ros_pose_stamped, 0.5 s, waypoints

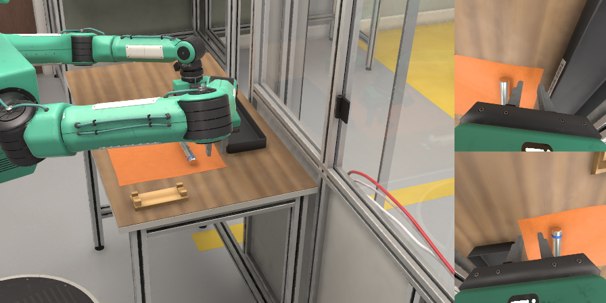R 602 -196 844, 5 19 -98, -97 25 0, 31. L 648 -10 841, -6 -19 -98, 97 -26 -1, 31. Base. Camera -252 -1500 1826, 48 70 -53, 83 -56 2
right_pose: {position: {x: 0.6019, y: -0.1960, z: 0.8440}, orientation: {x: -0.610, y: 0.786, z: 0.059, w: 0.080}}
right_gripper: {position: 0.0313}
left_pose: {position: {x: 0.6478, y: -0.0099, z: 0.8408}, orientation: {x: 0.790, y: 0.605, z: -0.083, w: 0.060}}
left_gripper: {position: 0.0312}
base: {forward: 0.0000, left: 0.0000, turn_left: 0.000}

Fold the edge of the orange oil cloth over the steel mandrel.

right_pose: {position: {x: 0.6027, y: -0.1981, z: 0.8115}, orientation: {x: -0.611, y: 0.785, z: 0.058, w: 0.081}}
left_pose: {position: {x: 0.6459, y: -0.0133, z: 0.8082}, orientation: {x: 0.791, y: 0.604, z: -0.082, w: 0.060}}
base: {forward: -0.0003, left: -0.0004, turn_left: -0.001}
